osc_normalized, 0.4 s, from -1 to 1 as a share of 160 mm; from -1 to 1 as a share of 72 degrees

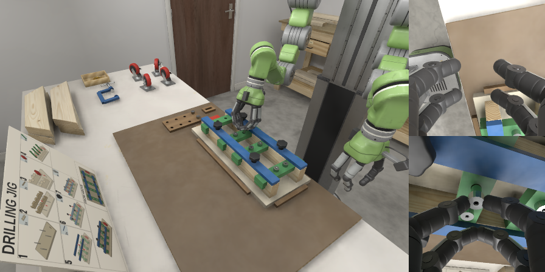R 519 -7 984, 33 11 -94, -31 95 0, 10, tips 18 -13 145, 18 13 145, -18 5 142, -18 -4 143. L 456 363 1011, 0 0 -100, 98 -20 0, 33, tips 19 24 147, 18 -25 147, -18 -24 147, -18 24 147. Base. Camera 997 521 1481, -40 -68 -61, -85 52 -1

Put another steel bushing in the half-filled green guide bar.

[0.000, -0.001, -0.046, 0.000, 0.000, 0.000, 1.00, 0.000, 0.000, 0.000, 0.000, 0.000, 0.000, 0.000, 0.000, 0.000, 0.000, 0.000, 0.000, 0.000, 0.000, 0.000, 0.000, 0.000, 0.000, 0.48, 0.000, 0.000, 0.000, 0.000, 0.000, 0.000, 0.000, 0.000, 0.000, 0.000, 0.000, 0.000, 0.000, 0.000, 0.000]
